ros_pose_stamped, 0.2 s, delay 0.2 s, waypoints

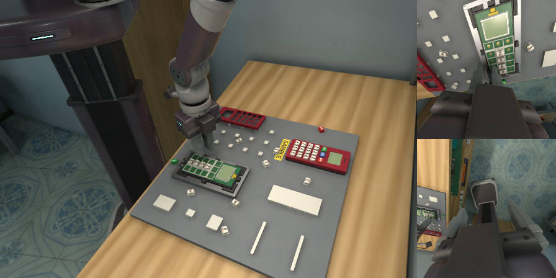R 342 -77 287, 0 0 -100, 0 -100 0, 94. L 179 348 59, 0 0 -100, 61 -80 0, 19. Base. Camera 716 427 572, -74 -9 -67, -1 99 -12
right_pose: {position: {x: 0.3417, y: -0.0765, z: 0.2867}, orientation: {x: 1.000, y: 0.000, z: -0.001, w: 0.000}}
right_gripper: {position: 0.0940}
left_pose: {position: {x: 0.1787, y: 0.3484, z: 0.0586}, orientation: {x: 0.948, y: 0.320, z: 0.000, w: 0.002}}
left_gripper: {position: 0.0192}
base: {forward: 0.0000, left: 0.0000, turn_left: 0.000}

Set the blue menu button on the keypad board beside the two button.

right_pose: {position: {x: 0.3417, y: -0.0767, z: 0.2869}, orientation: {x: 1.000, y: 0.000, z: 0.000, w: 0.000}}
left_pose: {position: {x: 0.1288, y: 0.3322, z: 0.0586}, orientation: {x: 0.995, y: 0.102, z: -0.001, w: 0.001}}
base: {forward: 0.0003, left: 0.0000, turn_left: -0.001}
